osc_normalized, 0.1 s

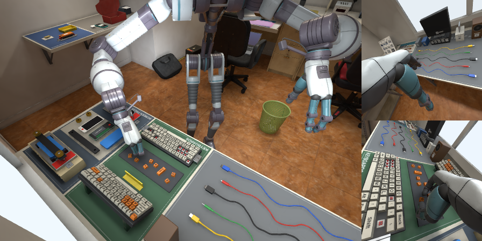R 630 -424 24, -3 11 -99, 96 29 0, 11, tips 24 36 133, 26 81 135, 9 54 93. L 730 162 290, 0 0 -100, -100 0 0, 119, tips 21 14 152, 30 -130 154, 6 -130 154. Base. Camera 1177 -274 722, -71 5 -70, 8 100 -1

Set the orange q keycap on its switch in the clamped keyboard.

[0.007, 0.000, -0.006, 0.000, 0.000, 0.000, 0.81, 0.000, 0.000, 0.000, 0.000, 0.000, 0.000, 0.000, 0.000, 0.000, 0.000, 0.000, 0.000, 0.000, 0.000, 0.000, -1.00, 0.000, 0.000, 0.000, 0.000, 0.000, 0.000, 0.000, 0.000, 0.000, 0.000, 0.000, 0.000]
